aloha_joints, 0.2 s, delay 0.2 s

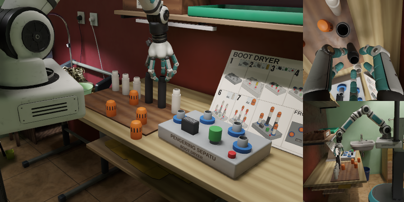R joints -26 38 94 -1 38 83, 610 273 916, 14 6 -99, 56 -83 3, 60, tips 0 -38 146, 36 -12 147, 22 30 147, -22 31 147, -35 -12 146. Torso joints 693. Base. Camera -1 -692 1254, 47 80 -37, 87 -50 1
[-0.462, 0.670, 1.648, -0.011, 0.665, 1.444, 0.38, 0.000, -0.038, 0.146, 0.036, -0.012, 0.147, 0.022, 0.030, 0.147, -0.022, 0.031, 0.147, -0.035, -0.012, 0.146, 0.693, 0.000, 0.000, 0.000]

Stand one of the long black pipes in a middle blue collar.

[-0.469, 0.737, 1.615, -0.016, 0.650, 1.432, 0.38, 0.000, -0.037, 0.146, 0.037, -0.012, 0.147, 0.022, 0.031, 0.147, -0.022, 0.031, 0.147, -0.035, -0.012, 0.146, 0.693, 0.000, 0.000, 0.000]
